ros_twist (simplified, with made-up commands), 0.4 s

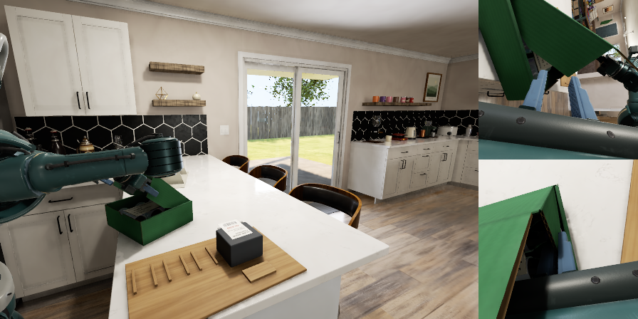R 447 -125 180, 71 0 -70, -3 -100 -2, 3. L 428 196 183, 24 -92 -31, -44 -39 81, 32. Base. Camera -3 -851 466, 79 58 -20, 59 -81 -1

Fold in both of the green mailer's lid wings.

right_twist: {linear: {x: 0.000, y: 0.000, z: 0.000}, angular: {x: 0.00, y: 0.00, z: 0.00}}
right_gripper: {position: 0.004}
left_twist: {linear: {x: -0.024, y: -0.034, z: 0.130}, angular: {x: -0.51, y: 1.30, z: -0.06}}
left_gripper: {position: 0.036}
cmd_vel: {linear: {x: 0.000, y: 0.000}, angular: {z: 0.000}}
